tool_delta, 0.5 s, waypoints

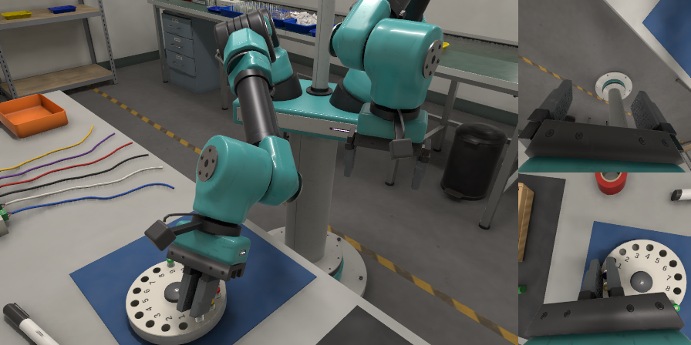R -87 438 365, -26 81 -52, -89 0 45, 10. L 198 337 543, 0 100 0, -93 0 36, 94. Camera 500, 0 53 85, 100 0 0

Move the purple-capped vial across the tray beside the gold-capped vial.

R492500511500500500498
